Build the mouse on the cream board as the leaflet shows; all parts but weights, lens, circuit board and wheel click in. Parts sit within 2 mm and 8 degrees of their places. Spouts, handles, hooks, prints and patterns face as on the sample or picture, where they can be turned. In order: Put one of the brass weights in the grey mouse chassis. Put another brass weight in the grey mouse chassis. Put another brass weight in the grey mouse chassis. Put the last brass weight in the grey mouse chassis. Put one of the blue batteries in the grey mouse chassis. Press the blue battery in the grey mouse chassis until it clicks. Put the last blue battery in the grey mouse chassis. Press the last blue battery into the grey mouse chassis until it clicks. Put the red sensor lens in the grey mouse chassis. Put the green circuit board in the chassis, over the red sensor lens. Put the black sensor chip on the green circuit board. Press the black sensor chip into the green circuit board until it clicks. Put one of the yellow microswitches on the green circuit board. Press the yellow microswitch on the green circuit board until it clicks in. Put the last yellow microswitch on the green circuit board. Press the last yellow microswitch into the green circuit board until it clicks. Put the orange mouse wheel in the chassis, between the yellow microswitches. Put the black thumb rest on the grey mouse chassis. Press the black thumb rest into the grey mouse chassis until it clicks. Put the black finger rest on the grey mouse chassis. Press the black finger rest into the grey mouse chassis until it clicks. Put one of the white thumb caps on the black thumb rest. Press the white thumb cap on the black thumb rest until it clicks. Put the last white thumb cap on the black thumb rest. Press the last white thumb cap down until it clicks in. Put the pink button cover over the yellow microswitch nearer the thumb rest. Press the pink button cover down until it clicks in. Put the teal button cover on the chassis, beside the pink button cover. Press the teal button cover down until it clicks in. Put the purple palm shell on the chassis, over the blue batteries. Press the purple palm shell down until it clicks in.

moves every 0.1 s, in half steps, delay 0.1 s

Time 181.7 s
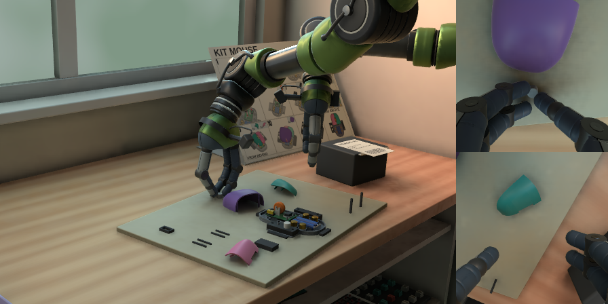C517 R547595560500600500510500600071t500456646i512543646m488543647e630530548 L499611544500600500425500434002t500511646i512490648m488493646e559518493

L528442461500494500500
L550460429500490500500
L565480403500486500500
L572492393500484500500
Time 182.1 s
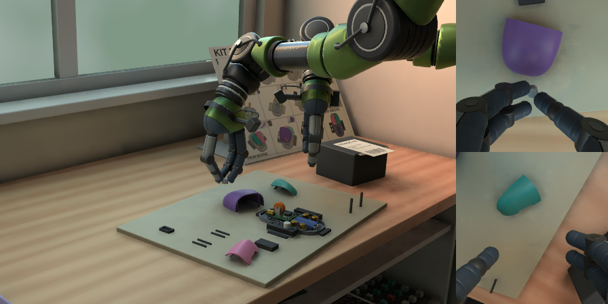C517 R547595560500600500510500600071t500456646i512543646m488543647e630530548 L503602539500600500426500432002t500511646i512489648m488493646e565525483

L574498391500484500500
L574500393500484500500
L569504401500486500500
L560512412500488500500
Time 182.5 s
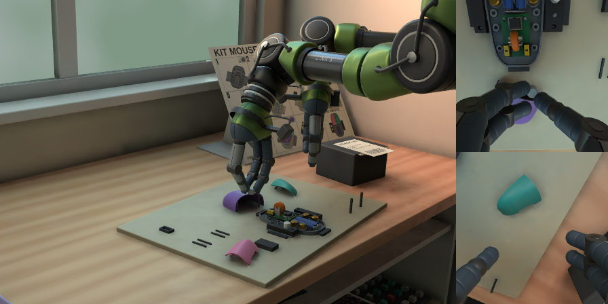C517 R547595560500600500510500600071t500456646i512543646m488543647e630530548 L516600521500600500433500426002t500511646i512489648m488493646e578532465

L548524429
L535532446
L521526470
hold
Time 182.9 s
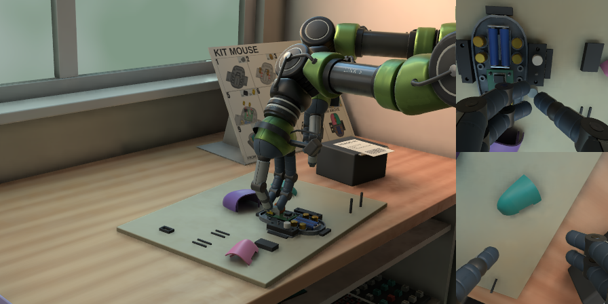C517 R547595560500600500510500600071t500456646i512543646m488543647e630530549 L525604507500600501437500422002t500511646i512489648m488493646e587533453

hold
hold
hold
L502502498502498502500
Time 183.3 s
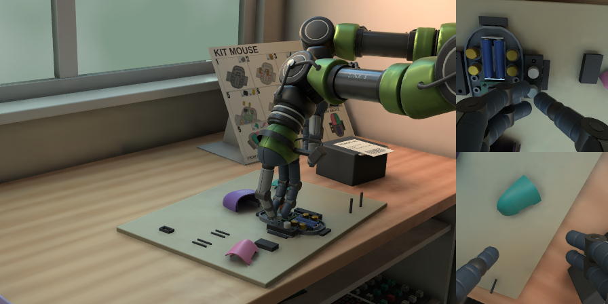C517 R547595560500600500510500600071t500456646i512543646m488543647e630530549 L526606506500600500437500422002t500511646i512489648m488493646e588533452

L504506498503498506500
L504510498
L502510498
L502510500
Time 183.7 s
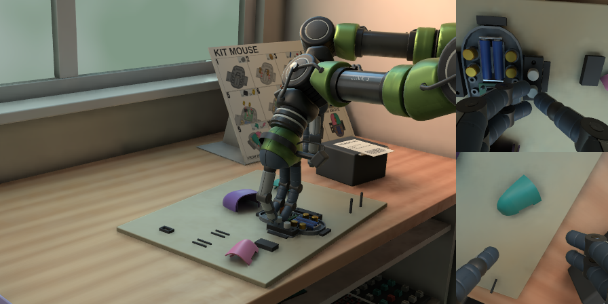C517 R547595560500600500510500600071t500456646i512543646m488543647e630530549 L526607506497600501438499422002t500511646i512489648m488493646e589533451

L500508500
hold
hold
hold
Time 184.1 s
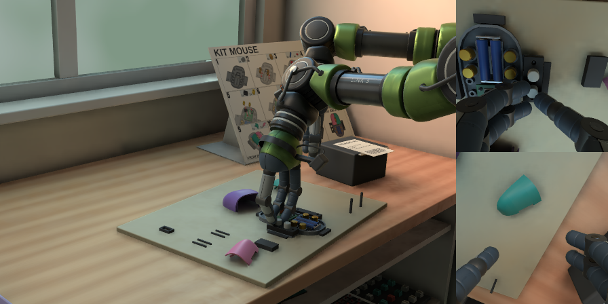C517 R547595560500600500510500600071t500456646i512543646m488543647e630530549 L526608506497600501438499422002t500511646i512489648m488493646e588533451

Lt500499500i500503499
Lt500499500i500501500
Lt500502500i500498500m500498500
Lt500503500i500497500m500497500
Lt500504500i500495500m500495500
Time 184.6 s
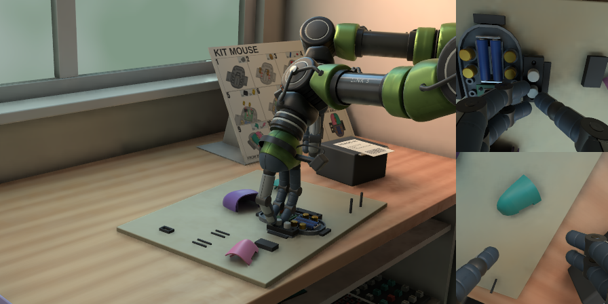C517 R547595560500600500510500600071t500456646i512543646m488543647e630530549 L526608506497600501438499422003t500511646i512489648m488493646e588533451

Lt500504500
Lt500502499
Li500499499m500498500
Lt500499500i500501499m500498501
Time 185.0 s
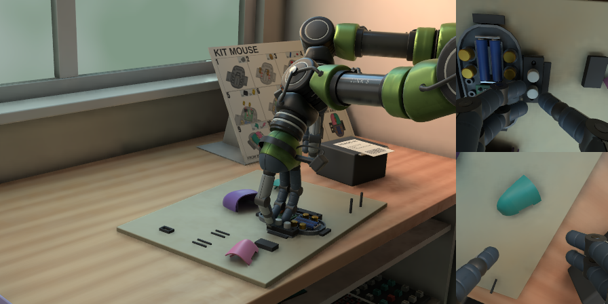C517 R547595560500600500510500600071t500456646i512543646m488543647e630530549 L526609506497600501438499422012t500516646i512484648m488488646e588533451

hold
L502494500
L502484500
L510478503500500498500i500501500
L521476508498500496500
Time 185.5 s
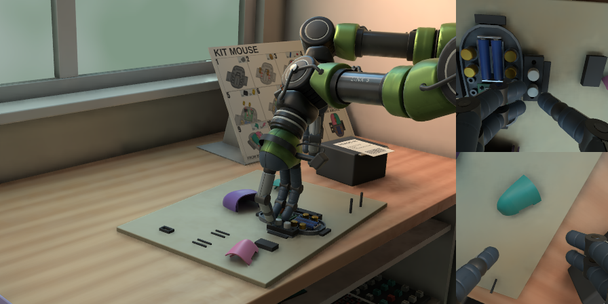C517 R547595560500600500510500600071t500456646i512543646m488543647e630530549 L526607506497600501438499422012t500515646i512485647m488487647e589533451

L525480512497500494500
hold
L508494503
hold
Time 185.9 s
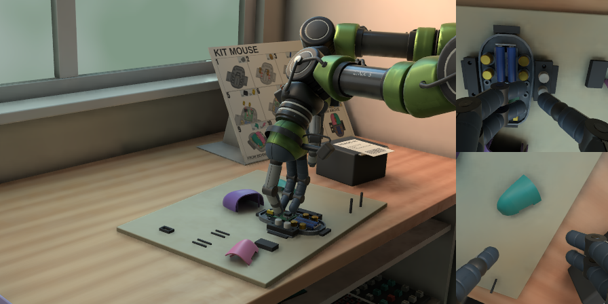C517 R547595560500600500510500600071t500456646i512543646m488543647e630530549 L529604507500600500438500422011t500515646i512486647m488487647e588533451

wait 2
L502506500
L502512500
L502516500
L502516500
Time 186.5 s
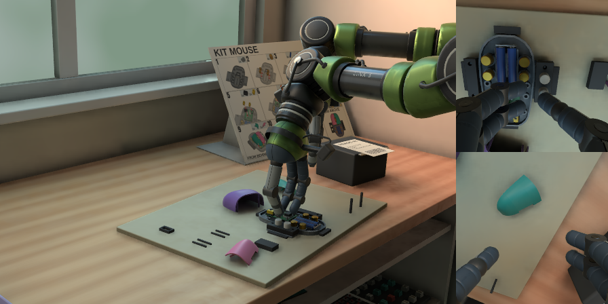C517 R547595560500600500510500600071t500456646i512543646m488543647e630530549 L529605507500600500438500422011t500515646i512486647m488487647e588533451

L502516498
L504518498500502500500
L504522498
L504526500t500502501
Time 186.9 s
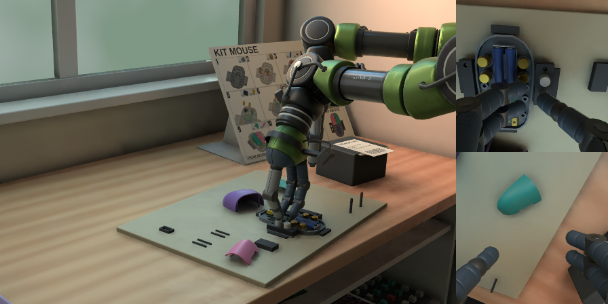C517 R547595560500600500510500600071t500456646i512543646m488543647e630530549 L529607507499600500438499422010t500513645i512486647m488487647e588533452

L504526500
L504522500t500503502
L504512502t500504503
L504498502
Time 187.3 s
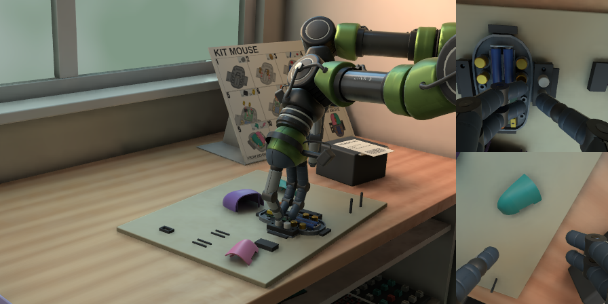C517 R547595560500600500510500600071t500456646i512543646m488543647e630530549 L529607507499600499437498422009t500513643i512486647m488487647e588533452

L504488502
L502480500t500504503
L502480498
Lt500499500
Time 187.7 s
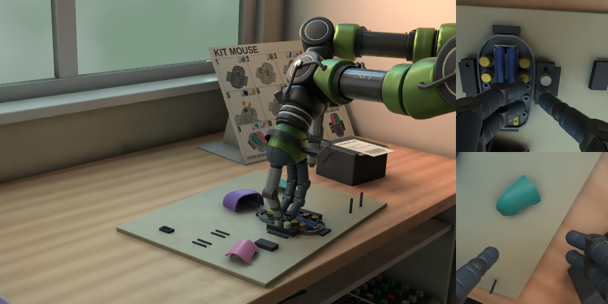C517 R547595560500600500510500600071t500456646i512543646m488543647e630530549 L529606508500600499437500422013t500516646i512486647m488487647e588533451

Lt500498499
hold
L500498500t500498499
Lt500499499
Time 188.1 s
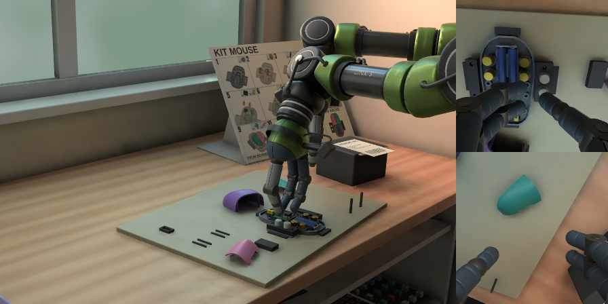C517 R547595560500600500510500600071t500456646i512543646m488543647e630530549 L530604507500600500437500422012t500516646i512486647m488487647e589533451

hold
hold
L500498500
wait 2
R502500500 L494478478500496502500t500508500i500492500m500492500
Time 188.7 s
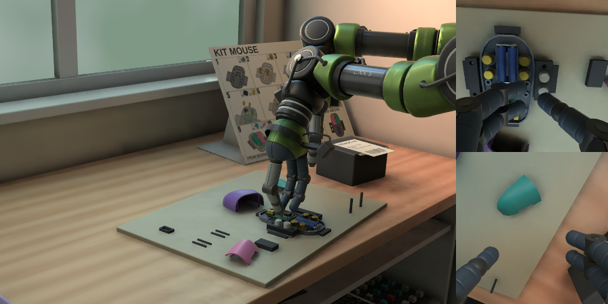C517 R547595560500600500510500600071t500456646i512543646m488543647e630530549 L529604507500600500437500422011t500515645i512486647m488487647e588533451

L488460459502488504500t500516500i500484500m500483500
L485458447507462507500t500524500i500476500m500476500
L487472451511432513500t500524500i500476500m500475500
L490488459518410518500
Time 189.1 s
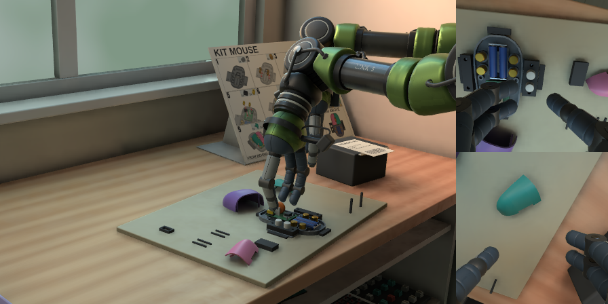C517 R547595560500600500510500600071t500456646i512543646m488543647e630530549 L527599502498600501444500417038t500528646i512473647m488474647e591533448

L490496463524402522500
L493500465528400521500i500496499
L493500467530398519500
L493500467532398515500
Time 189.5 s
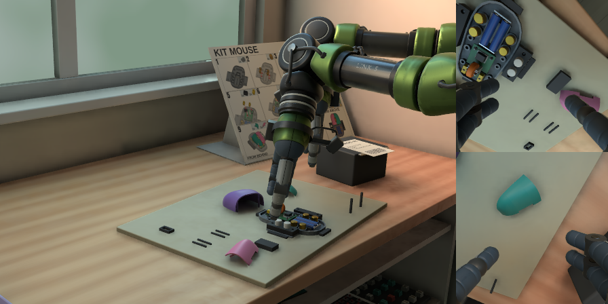C517 R547595560500600500510500600071t500456646i512543646m488543647e630530549 L525597496483598510496509401070t500544646i512457647m488457647e594533445

L491498467531398511500
L491498467532398503500
L491498467532398497500
L489500467531398493500
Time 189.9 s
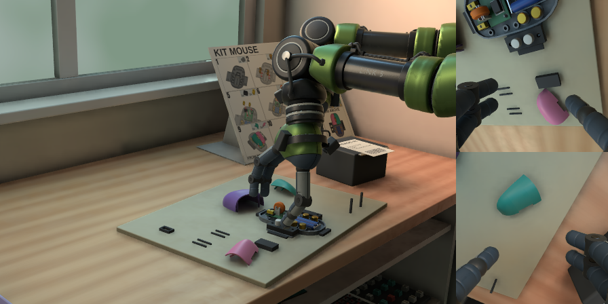C517 R547595560500600500510500600071t500456646i512543646m488543647e630530549 L523597490468594513553529420071t500545646i512456646m488456647e599532443

L489500467529398491500
L489498467529398487500
L489498467527398483500
L489498467524400480500
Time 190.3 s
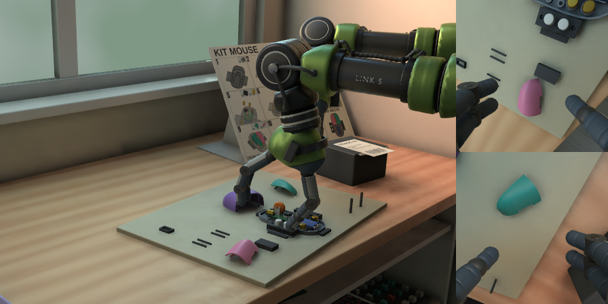C517 R547595560500600500510500600071t500456646i512543646m488543647e630530549 L521597484466593510589536472071t500545646i512456646m488456647e601532445

L489498469522400476500
L489498469519398472500
L487498469517398470500
L487498469511398469500
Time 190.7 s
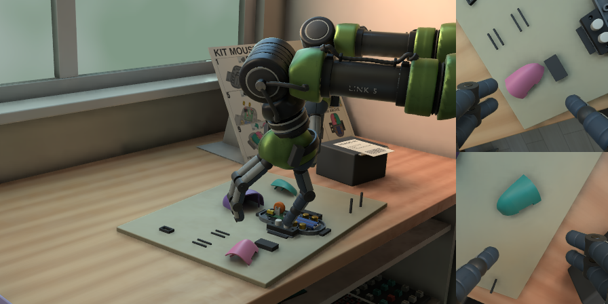C517 R547595560500600500510500600071t500456646i512543646m488543647e630530549 L519597478477597504589519542071t500545646i512456646m488456647e599533449

L487500469507400467500
L487508465505410469500
L484516459502422476500
L486528457500450484500
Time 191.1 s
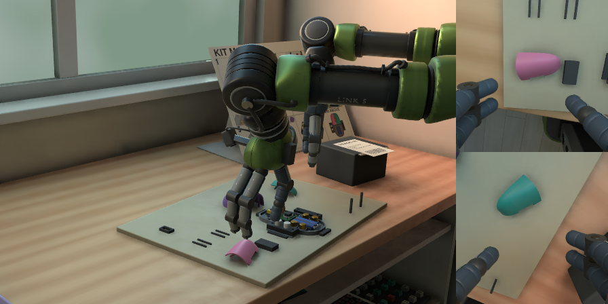C517 R547595560500600500510500600071t500456646i512543646m488543647e630530549 L517598473493600500557504582071t500545646i512456646m488456647e596533451

L488534457
L491526471500492498500
hold
hold
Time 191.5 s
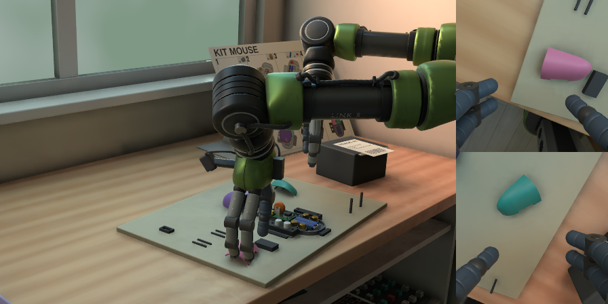C517 R547595560500600500510500600071t500456646i512543646m488543647e630530549 L514603466500600500538500593071t500545646i512456646m488456647e593533451

hold
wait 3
L504500500
hold
hold
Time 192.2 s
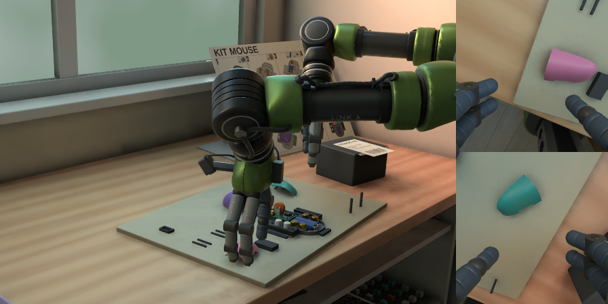C517 R547595560500600500510500600071t500456646i512543646m488543647e630530549 L514604466500600500537500593071t500545646i512456646m488456647e593533451

hold
L502518500
L502536500
L500544500
L498536500
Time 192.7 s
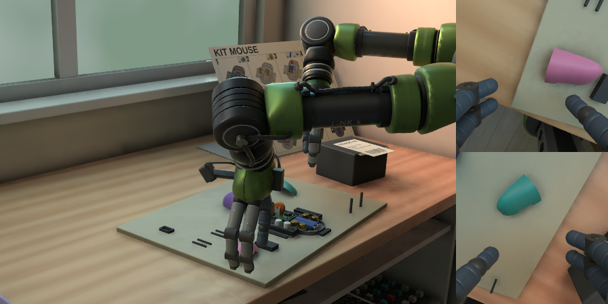C517 R547595560500600500510500600071t500456646i512543646m488543647e630530549 L514608466500600500537500593071t500545646i512456646m488456647e592533451

L492522503
L488510505
L485502507
L483500508
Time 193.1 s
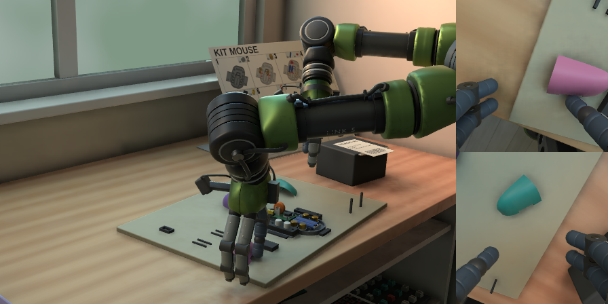C517 R547595560500600500510500600071t500456646i512543646m488543647e630530549 L513612466500600500538500593071t500545646i512456646m488456647e590533451

L483498508
L483498508
hold
L496498502
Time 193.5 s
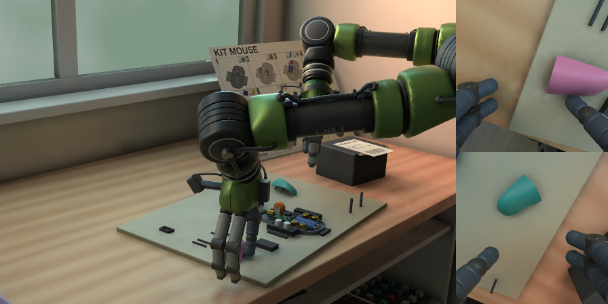C517 R547595560500600500510500600071t500456646i512543646m488543647e630530549 L509612468500600500537500593071t500545646i512456646m488456647e587533451

L502492500
L506482499
L506468503500500504500
L503458514501500506500
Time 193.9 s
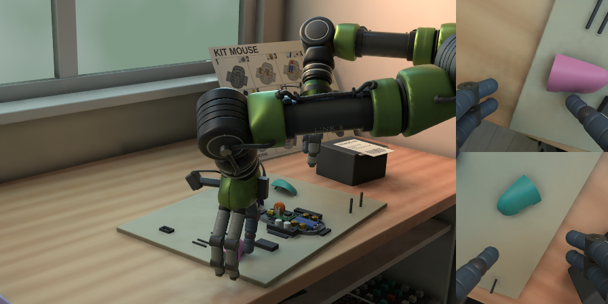C517 R547595560500600500510500600071t500456646i512543646m488543647e630530549 L509610468500600500537500593071t500545646i512456646m488456647e586533451

L501462536503500514500
L497472557506500520500
L498484564508500523500
L497490558508500521500
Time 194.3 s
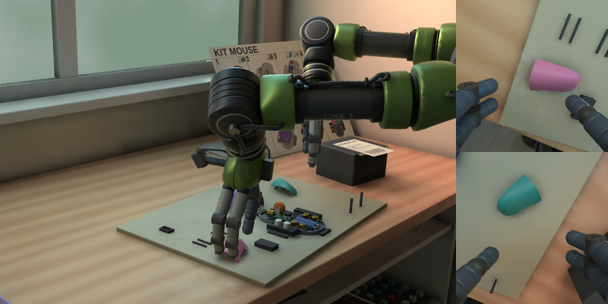C517 R547595560500600500510500600071t500456646i512543646m488543647e630530549 L509604474491600502537502593071t500545646i512456646m488456647e591533451

L500494538
hold
L500498504502500502500
hold
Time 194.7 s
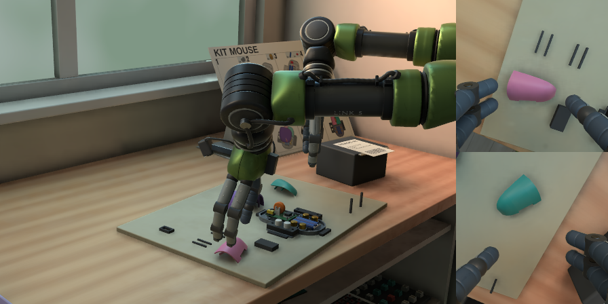C517 R547595560500600500510500600071t500456646i512543646m488543647e630530549 L508603481484599504537502593071t500545646i512456646m488456647e595533450

hold
L502512500502498500500
L502526500502496500500
L502534500
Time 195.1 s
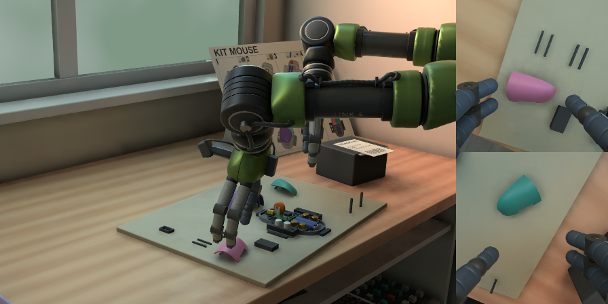C517 R547595560500600500510500600071t500456646i512543646m488543647e630530549 L508604481484599505537501593071t500545646i512456646m488456647e595533451

L502534500
L502528500
L502520500
L502512500
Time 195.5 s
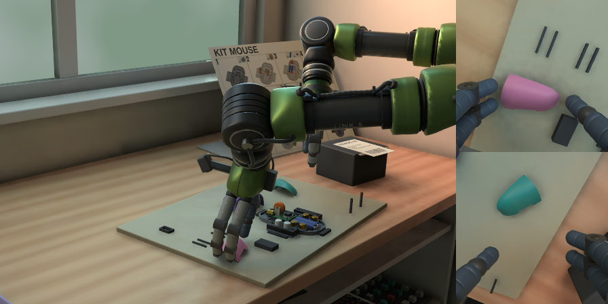C517 R547595560500600500510500600071t500456646i512543646m488543647e630530549 L508610481484599506536501593071t500545646i512456646m488456647e594533451

hold
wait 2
Lt500495500i500504500
hold
Lt500495500
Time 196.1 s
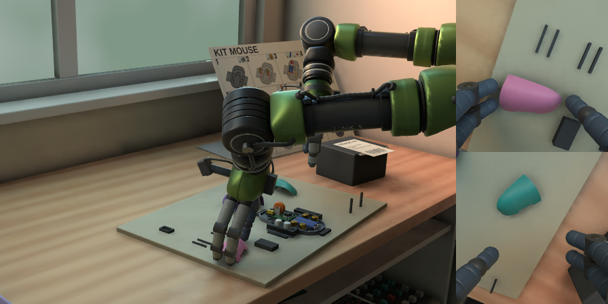C517 R547595560500600500510500600071t500456646i512543646m488543647e630530549 L508611481484599505536501593071t500544646i512457646m488456647e593533451

Lt500495500i500503500
Lt500496500i500503500
Lt500496500i500503500
Lt500496500i500503500
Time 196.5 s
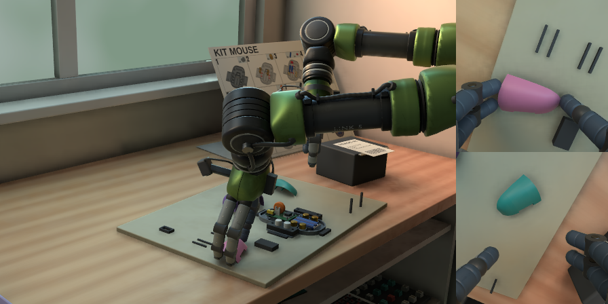C517 R547595560500600500510500600071t500456646i512543646m488543647e630530549 L508611481484599505536501593063t500538646i512460646m488456647e593533451

Lt500495500i500504500
hold
hold
hold
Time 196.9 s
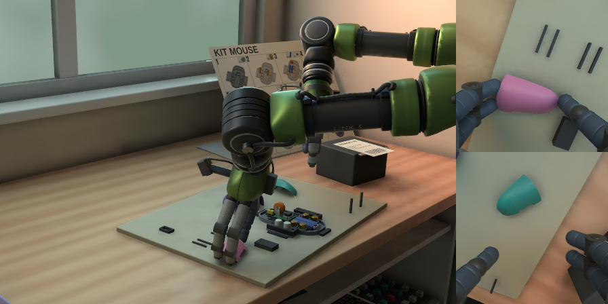C517 R547595560500600500510500600071t500456646i512543646m488543647e630530549 L508611481484599505536501593061t500536646i512460647m488456647e593533451

L502490500i500503500
L502478500500498500500
L502454500t500500499
L502432504502496498500
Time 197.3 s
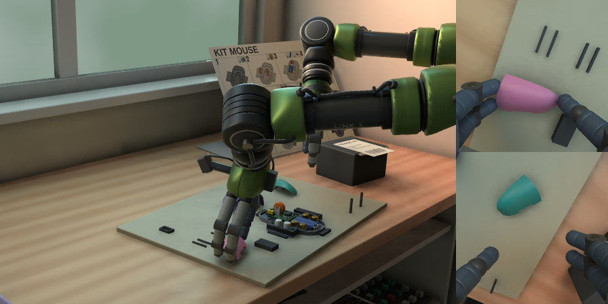C517 R547595560500600500510500600071t500456646i512543646m488543647e630530549 L508609481484599505535501594061t500536646i512460647m488456647e594533451

L510428519509480485500
L518440537515460470500t500498500
L525464552518444458500t500497500
L528484560518436452500
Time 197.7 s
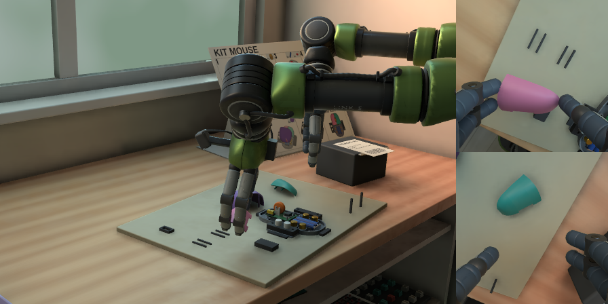C517 R547595560500600500510500600071t500456646i512543646m488543647e630530549 L510598485493599509520493598062t500537645i512460647m488456647e595533450

L528496564515432446500
L530500565511432445500
L530500565506434441500
L532500563503434442500
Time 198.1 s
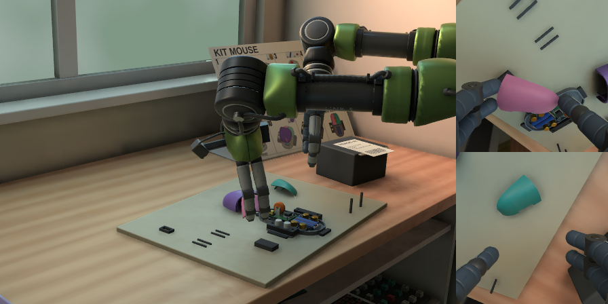C517 R547595560500600500510500600071t500456646i512543646m488543647e630530549 L515597496520596520476485596061t500536645i512460647m488456647e593533450

L530500563498436438500
L530502563492438438500
L528512560490446441500
L525522552489454449500
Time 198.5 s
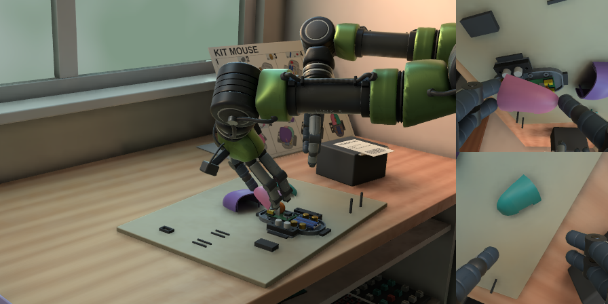C517 R547595560500600500510500600071t500456646i512543646m488543647e630530549 L521598508544585530440503580061t500536645i512460647m488456647e588533451

L517540535493470465500
L510550517496484482500
L504540504
hold
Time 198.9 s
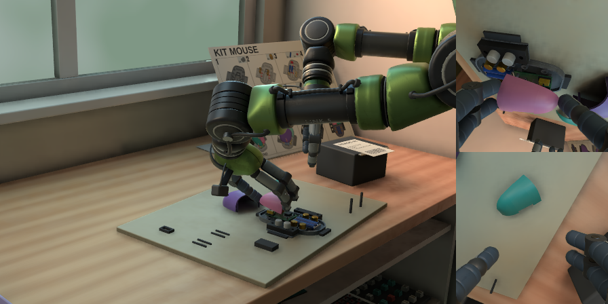C517 R547595560500600500510500600071t500456646i512543646m488543647e630530548 L524605514555576535429520568061t500536645i512460647m488456647e583533453

L502504498
hold
hold
L502502504498500500500
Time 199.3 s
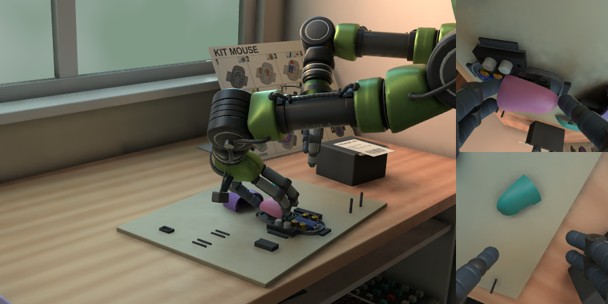C517 R547595560500600500510500600071t500456646i512543646m488543647e630530548 L524606514555576536429520568061t500536645i512460647m488456647e583533453

L503506508498498502500
L503508508498498502500
L504510504
L502510500
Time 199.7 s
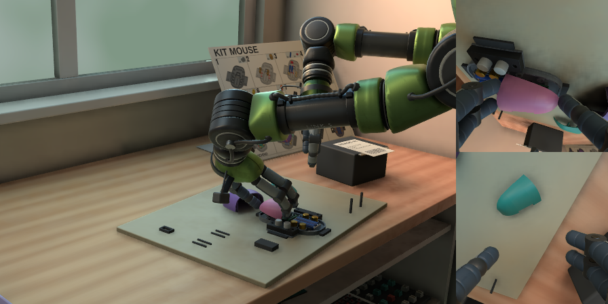C517 R547595560500600500510500600071t500456646i512543646m488543647e630530549 L524607515554576535428520567061t500536645i512460647m488456647e583533454

L502510500
hold
hold
Lt500500501
